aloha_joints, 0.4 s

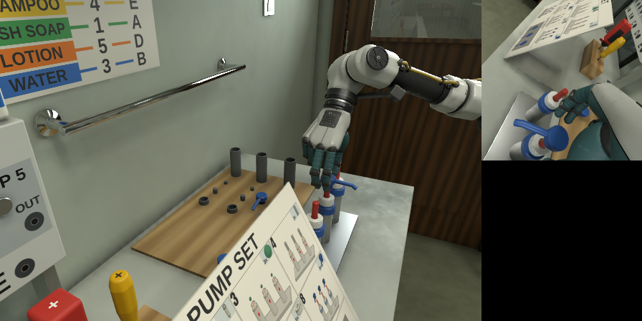R joints 7 48 113 80 -86 -47, 403 -311 177, 0 0 -100, 36 93 0, 53, tips 15 12 125, 24 81 126, 6 80 125, -10 41 60, -22 41 54. Torso joints 374. Base. Camera 423 332 515, 23 -87 -43, -97 -24 -3
[0.128, 0.845, 1.973, 1.398, -1.496, -0.813, 0.56, 0.015, 0.012, 0.125, 0.024, 0.081, 0.126, 0.006, 0.080, 0.125, -0.010, 0.041, 0.060, -0.022, 0.041, 0.054, 0.374, 0.000, 0.000, 0.000]

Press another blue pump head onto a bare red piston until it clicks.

[0.128, 0.861, 1.984, 1.410, -1.489, -0.787, 0.56, 0.015, 0.012, 0.124, 0.024, 0.082, 0.126, 0.006, 0.082, 0.125, -0.010, 0.040, 0.064, -0.022, 0.040, 0.058, 0.374, 0.000, 0.000, 0.000]
